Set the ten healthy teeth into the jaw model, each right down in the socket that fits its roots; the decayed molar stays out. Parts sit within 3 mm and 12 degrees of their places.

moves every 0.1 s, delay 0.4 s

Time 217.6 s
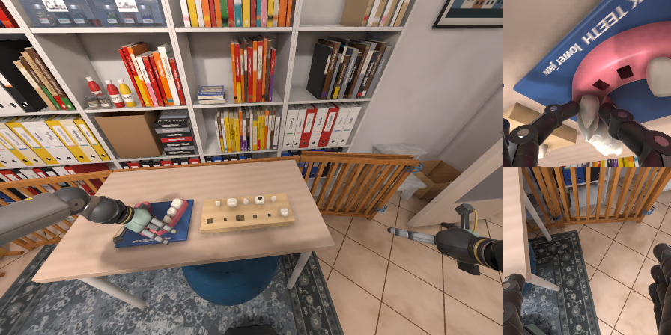C541 R630623312509574567600494492126t500425645i523574647m500574647r477574647e631506223 L409660342529590533423501564020t500522645i523413641m500484647r477411640e362567254

L510475505500503500500t500503499i500496496r500493494e501490507
L524478512500507501500t500500499r500496496e506490520
L537485520499512501500t500499500
L544495524498514502500r500496497
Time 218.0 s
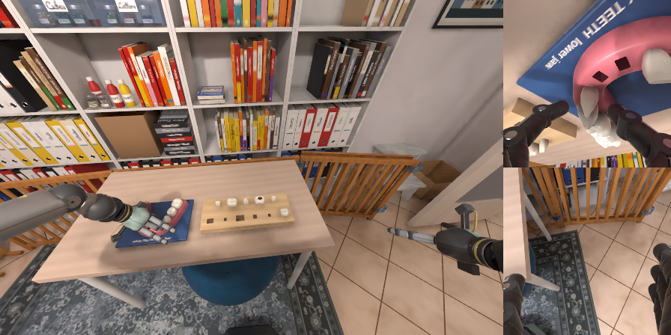C541 R630622312509574567600494492126t500425645i523574647m500574647r477574647e631506223 L409655343529590533423501564043t500532645i523402633m500471647r477402633e362565254

L546499526499515502500
L547502524499515502500
L546503523499514502500r500499499
L545503523499514502500
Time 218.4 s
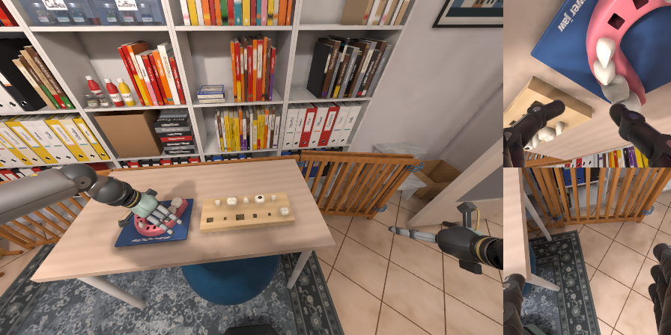C541 R630621312510574567600494492126t500425645i523574647m500574647r477574647e630505222 L423646351532591528434500575045t500532645i523402633m500469646r477401632e367561267

L545503524500514501500
L544504524500514501500e543495540
L542506522500513502500
L533508517500508501500
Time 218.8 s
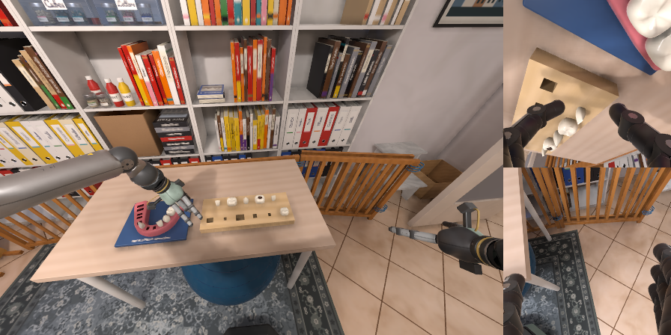C541 R630621312510574567600494492126t500425645i523574647m500574647r477574647e630505222 L443647361534592518452500588045t500532645i523402633m500469646r477397629e381562287

L520511509500503500500
L509507504
hold
hold
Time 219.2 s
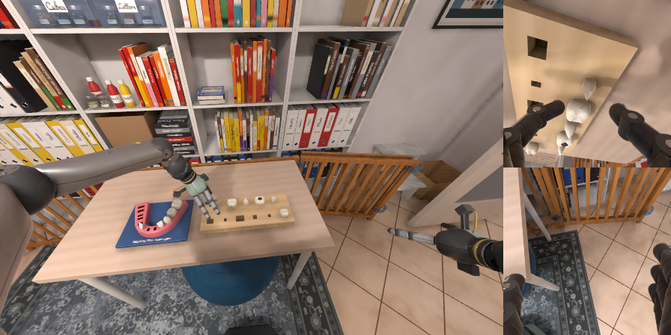C541 R630623312509574567600494492126t500425645i523574647m500574647r477574647e630507222 L460652370535593511469500595045t500532645i523402633m500469646r477397629e398563301

hold
L500508499t500498500i500495496m500501500
L499515498t500495500m500505500
L499519498t500495500
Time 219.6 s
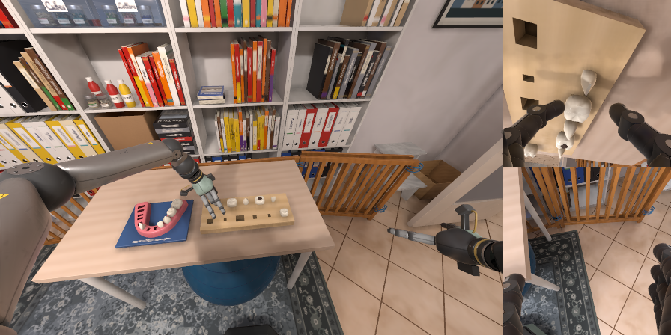C541 R630623312509574567600494492126t500425645i523574647m500574647r477574647e631507222 L463653372536593511469500595045t500532645i523402633m500469646r477397629e401565302

L499519499t500495500m500505500
L499517498t500495500m500504500
L499512499t500495500m500504500
L499508499t500495500m500504500
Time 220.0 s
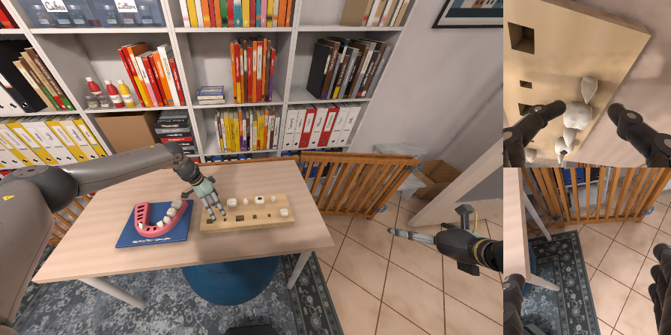C541 R630623312509574567600494492126t500425645i523574647m500574647r477574647e631507222 L463658371536593511469500595038t500529645i523399631m500473646r477397629e401567302

L499505499t500495500m500504500
Lt500495500m500504500
Lt500495500m500504500
Lt500495500m500504500
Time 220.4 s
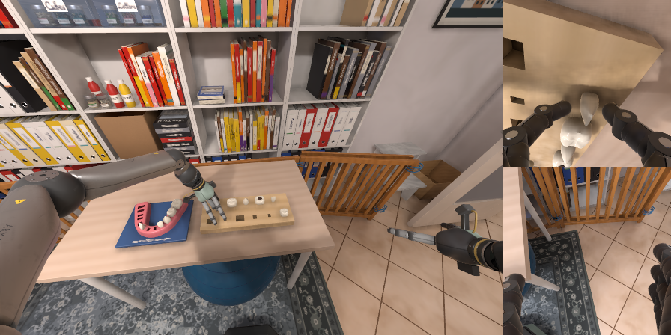C541 R630623312509574567600494492126t500425645i523574647m500574647r477574647e631507222 L463664371536593511469500595028t500524645i523398630m500477646r477397629e402570302

Lt500495500m500504500
Lt500499500m500504500
Lm500504500
L499500499t500497499m500503499
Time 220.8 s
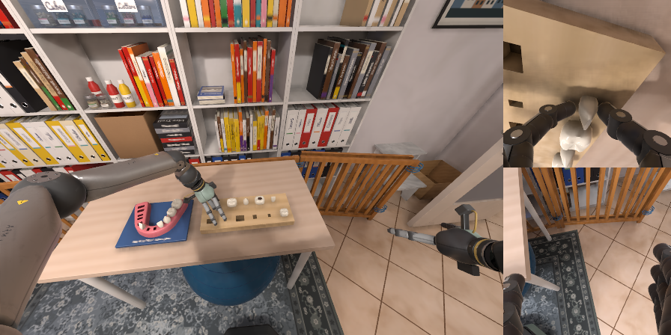C541 R630623312509574567600494492126t500425645i523574647m500574647r477574647e631507222 L463664371535593512469500595019t500518645i523398630m500482646r477397629e402571302

L499496499t500494498i500502502m500505498r500505504
L499490499i500504504r500506505
L499479499t500494498i500505504m500506498r500506505
L497468498i500505504r500506505
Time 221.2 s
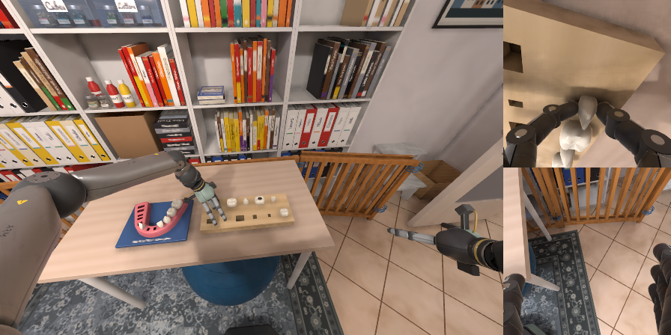C541 R630623312509574567600494492126t500425645i523574647m500574647r477574647e631507222 L463664371535593511469500595016t500518645i523398630m500484647r477397629e402571302

L488461494500499500500i500504503r500506505
L477461488500497500500i500505503r500506504
L465473481500496500500i500504503r500503502
L457485477499496500500i500504503
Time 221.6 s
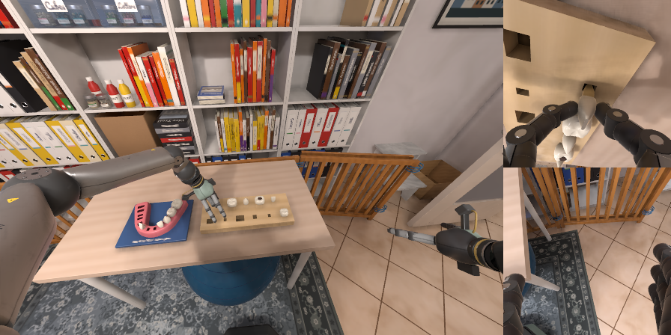C541 R630623312509574567600494492126t500425645i523574647m500574647r477574647e631507222 L462655371535593512469500595014t500516645i523404634m500484647r477404635e400566301

L453494475499496500500i500504503r500502501e466492470
L453498475500496499500i500502501e467494466
L453500474500495499500e468497464
L453499475500495500500r500503501
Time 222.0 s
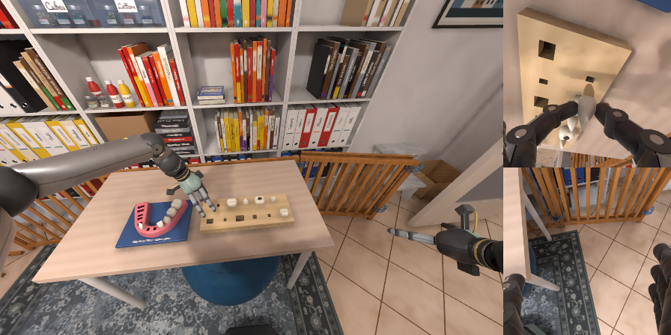C541 R630623312509574567600495492126t500425645i523574647m500574647r477574647e631507223 L449643364534593514464500593014t500516645i523408638m500484647r477409638e386560292

L452501474499496500500i500502501
L454501475500496500500
L454501476500496500500
L456502477500496500500
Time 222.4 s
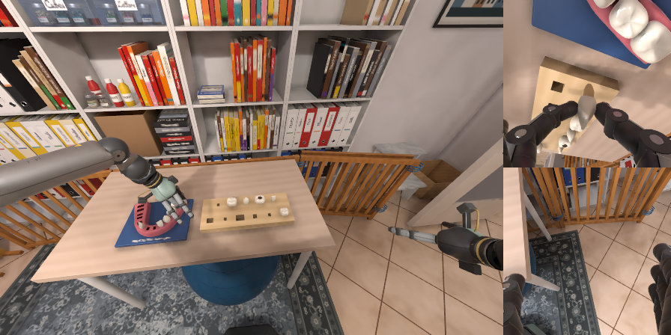C541 R630622312509574567600494492126t500425645i523574647m500574647r477574647e630506222 L428641353534593516457500590014t500516645i523411639m500484647r477412640e372558276

L467505482
L478508487
L489506493
L497503497
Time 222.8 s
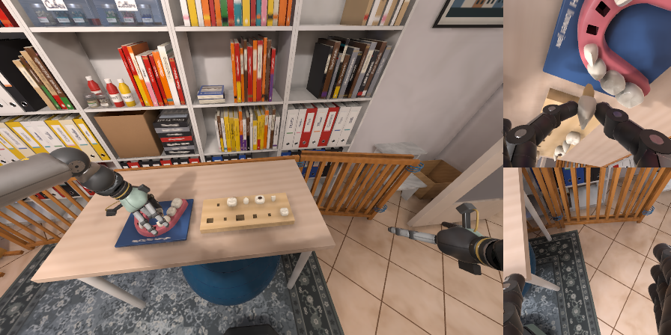C541 R630622312509574567600494492126t500425645i523574647m500574647r477574647e630506222 L409641343533593519452500588014t500516645i523412640m500484647r477414640e364558261

hold
hold
L499508500497501500500
L499516501495502499500
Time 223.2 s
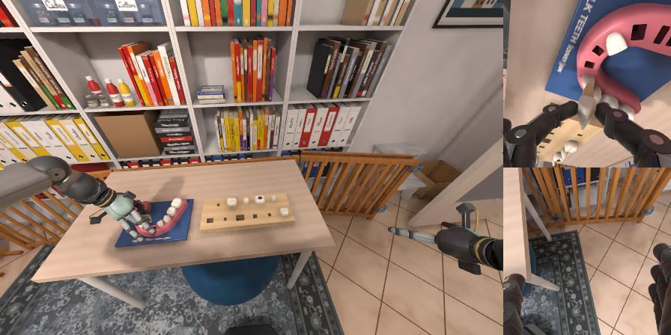C541 R630622312509574567600494492126t500425645i523574647m500574647r477574647e630506222 L403643340533593518451500587014t500516645i523413640m500484647r477414640e362559256

L499521501496502499500
L499522500497501499500e506502510
L500519500
L500515500
L500513498
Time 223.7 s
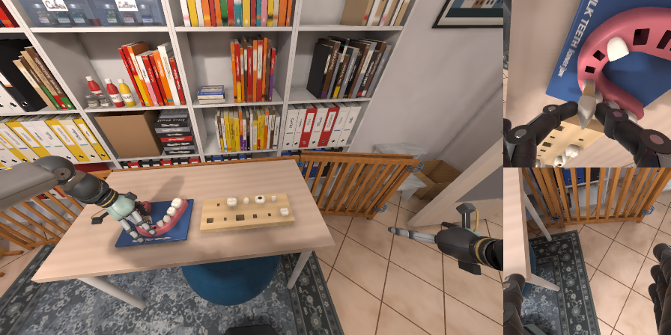C541 R630622312509574567600494492126t500425645i523574647m500574647r477574647e630506223 L402648340534593513453505588014t500516645i523413640m500484647r477414640e364560261

L500512499
L500511499
L500510499
L500507499
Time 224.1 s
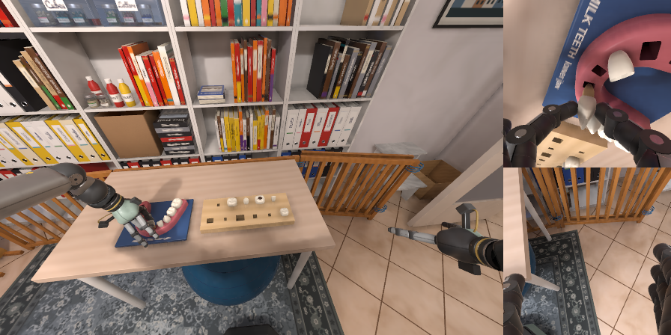C541 R630622312509574567600494492126t500425645i523574647m500574647r477574647e630506222 L402656340535593511454507588014t500516645i523413640m500484647r477414640e365562264

L500504499
L500502499
L500502499
hold
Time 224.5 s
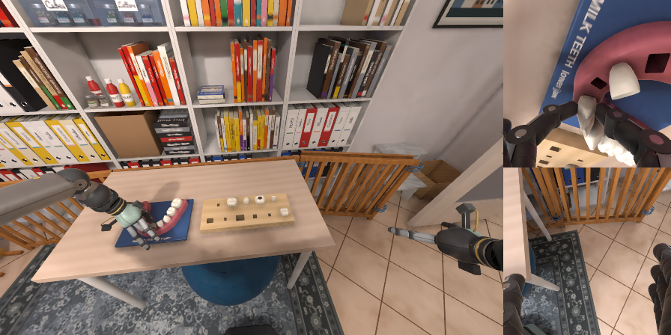C541 R630622312509574567600494492126t500425645i523574647m500574647r477574647e630506222 L402660340535593511454507588014t500516645i523413640m500484647r477414640e366564264

hold
L500501499t500498500m500504499
Lt500501500m500501500
L500500499m500499500
Lt500501500
L500500499t500501500m500499500
L500499499t500501500m500499500
L500498500t500506500i500499499m500495500r500499499
L501497500t500509500i500492495m500492500r500492495
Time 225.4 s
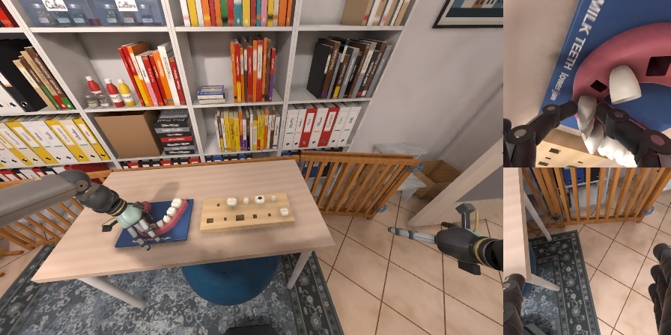C541 R630622312509574567600494492126t500425645i523574647m500574647r477574647e630506223 L402660340535593511454507588017t500517645i523413640m500483647r477414640e366564264

L501494499t500511500i500489492m500489500r500490494
L501489499t500512500i500489492m500489500r500491494
L504481501t500512500i500492494m500488500r500492495
L509475504t500513500i500495496m500488500r500493495
L524477510501501500500t500512500m500490500r500495496
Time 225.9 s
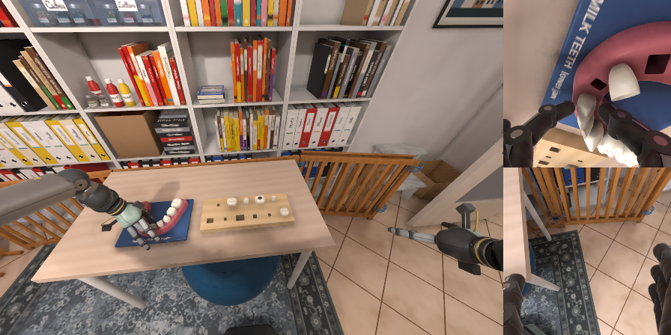C541 R630622312509574567600494492126t500425645i523574647m500574647r477574647e630506222 L402659340535593511454507588028t500523645i523408638m500477647r477410638e365563264

L539485515501503500500i500499499
L546493519501504500500e515495529
L547499520501503500500i500499499r500497497e518496531
L548501520501503500500
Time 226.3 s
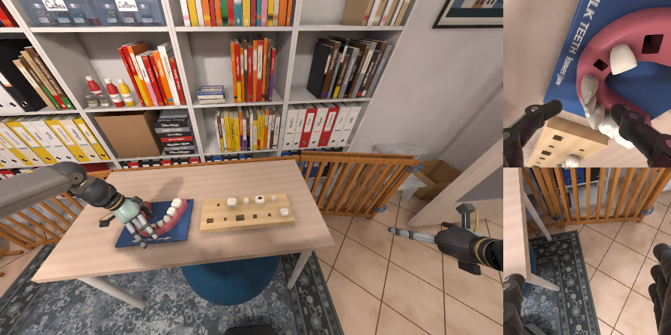C541 R630622312510574567600494492126t500425645i523574647m500574647r477574647e630506223 L405650342535593512454506588056t500537645i523399630m500463647r477399631e366560265

L547502519501503500500
L547502519502503500500
L547502518502503500500
L547502519502504500500
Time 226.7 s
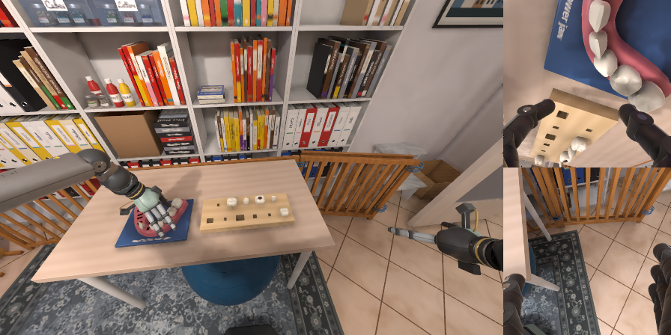C541 R630622312509574567600494492126t500425645i523574647m500574647r477574647e630506222 L425647350535593511458505591066t500543645i523398629m500459647r477400632e373560278

L546502519502504500500
L548502519502503500500
L547502519502503500500e536500525
L545502518501503500500e539498525
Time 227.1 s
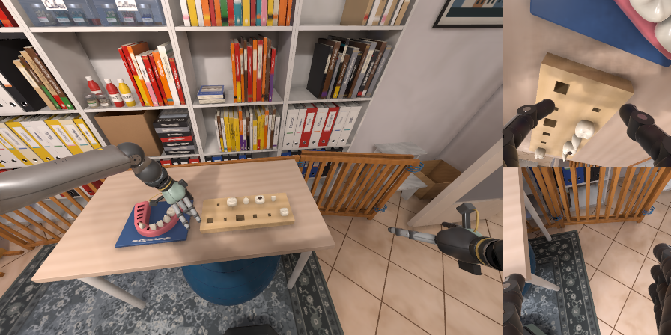C541 R630622312509574567600494492126t500425645i523574647m500574647r477574647e630506222 L446648359535593511463503593066t500543645i523397629m500459647r477400631e385562291

L542504517501502500500e539500523
L532508513
L520510508501501500500
L509506503
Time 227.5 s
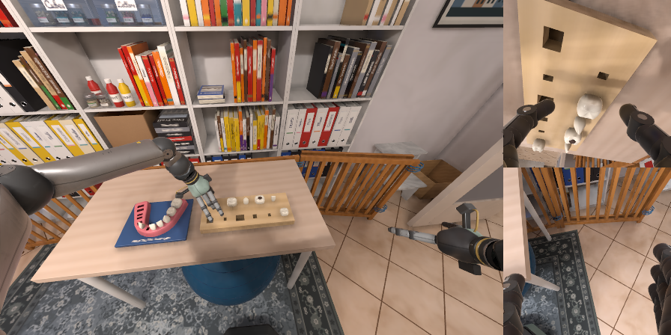C541 R630622312510574567600494492126t500425645i523574647m500574647r477574647e630506222 L466649367536593511468501595066t500543645i523397629m500459647r477400631e401563302

L502503500
hold
hold
L499508499t500499500m500502500r500498498
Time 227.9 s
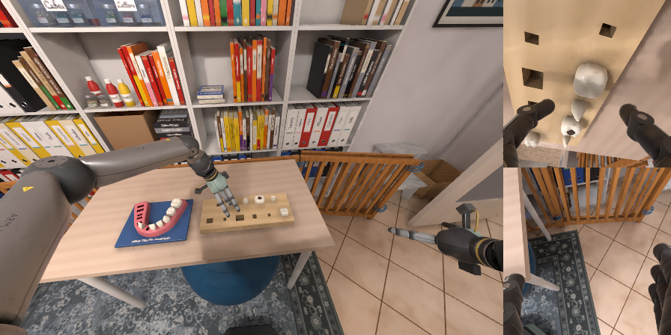C541 R630622312509574567600494492126t500425645i523574647m500574647r477574647e630506222 L479652373536593511470500595066t500543645i523397629m500459647r477400631e410564307

L500515499t500495500m500505500
L500520499
L499519500m500505500
L498518499t500495500m500505500r500497497
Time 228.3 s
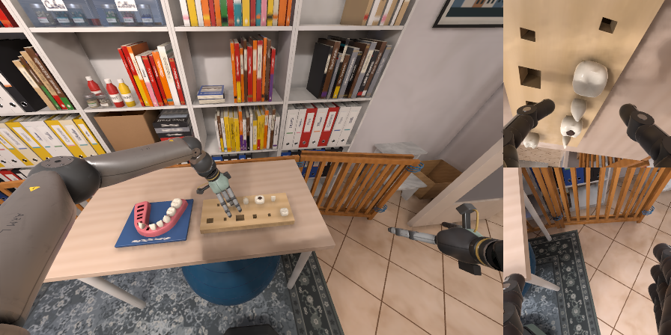C541 R630622312509574567600494492126t500425645i523574647m500574647r477574647e630506222 L479652373536593511469500595066t500543645i523397629m500459647r477400631e411565307

L499512499t500495500m500505500
L499508499t500495500m500505500
L500505499t500495500m500506500
Lt500494500m500506500
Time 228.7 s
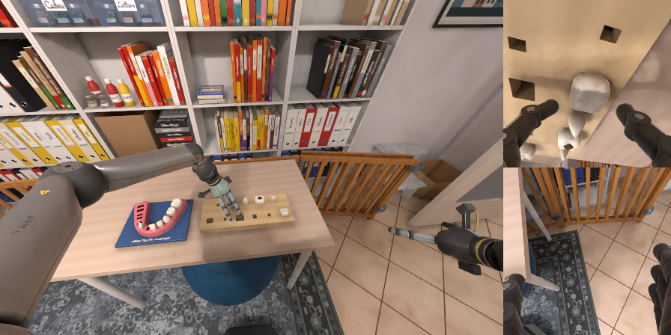C541 R630622312509574567600494492126t500425645i523574647m500574647r477574647e630506222 L479660373536593511470500595057t500539645i523397629m500464647r477401632e412570307

Lt500494500m500506500
Lt500494500m500506500
Lt500499499m500506499
Lt500496499i500501501r500497497
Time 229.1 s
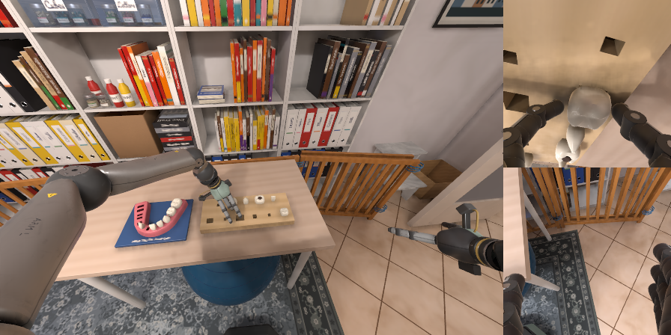C541 R630622312509574567600494492126t500425645i523574647m500574647r477574647e630506222 L479663373536593511470500595046t500534645i523397629m500470647r477401632e413571307

Lt500495498i500506505m500508497r500500499
L499500499m500507498r500502502
L499496499t500494499i500506505r500502502
L499489499i500506505r500501501
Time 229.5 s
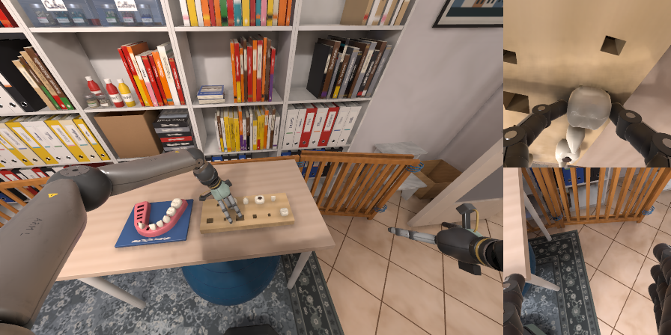C541 R630622312509574567600494492126t500425645i523574647m500574647r477574647e630506222 L479663373536593511470500595039t500531645i523397629m500474647r477401632e413571307

L498476499500499499500i500506505m500507498r500501501
L496466499500498500500
L487462498500493500500i500501501r500501501
L478465497500487500500
